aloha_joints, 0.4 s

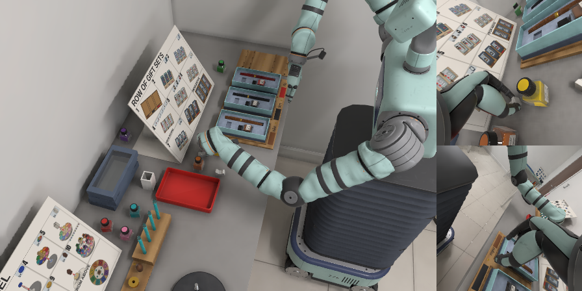R joints 132 56 -137 130 -17 6 110, 358 -79 148, -1 0 -100, 9 100 0, 23, tips 12 15 105, 13 64 106, 5 36 62. L joints 47 22 -16 70 72 -82 -4, 612 144 14, 0 0 -100, -68 73 0, 5, tips 13 -26 104, 13 -50 105, 6 -37 58. Torso joints 238. Base. Camera 329 938 1142, 17 -58 -79, -96 -28 0
[0.828, 0.391, -0.285, 1.227, 1.253, -1.427, -0.068, 0.06, 0.013, -0.026, 0.104, 0.013, -0.050, 0.105, 0.006, -0.037, 0.058, 2.299, 0.974, -2.391, 2.273, -0.290, 0.101, 1.918, 0.28, 0.012, 0.015, 0.105, 0.013, 0.064, 0.106, 0.005, 0.036, 0.062, 0.238, 0.000, 0.000, 0.000]

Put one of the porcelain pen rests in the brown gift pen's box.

[0.835, 0.397, -0.284, 1.242, 1.262, -1.447, -0.048, 0.00, 0.014, -0.037, 0.101, 0.015, -0.038, 0.101, 0.006, -0.037, 0.054, 2.299, 0.974, -2.391, 2.273, -0.290, 0.101, 1.918, 0.28, 0.013, 0.014, 0.105, 0.013, 0.064, 0.106, 0.005, 0.036, 0.062, 0.239, 0.000, 0.000, 0.000]
